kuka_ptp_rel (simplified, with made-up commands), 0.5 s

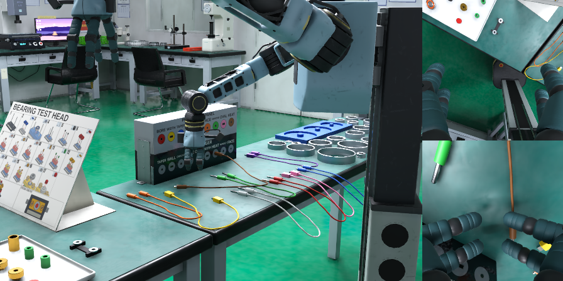R joints 54 60 -83 95 69 -68 -61, 441 -310 48, 0 0 -100, -16 99 0, 21, tips 19 -18 109, 19 19 109, -19 18 109, -19 -18 109. L joints 126 38 -111 79 -64 98 -53, 523 227 442, 0 0 -100, 0 -100 0, 112, tips 19 66 131, 19 -66 131, -19 -66 131, -19 66 131. Torso joints 776. Base. Camera 69 1251 538, 19 -95 -24, -98 -20 0

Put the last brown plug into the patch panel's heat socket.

R: PTP_REL {A1 0.17, A2 -3.24, A3 0.02, A4 -1.32, A5 -0.87, A6 -1.03, A7 0.14}
R: GRIP(20.6)
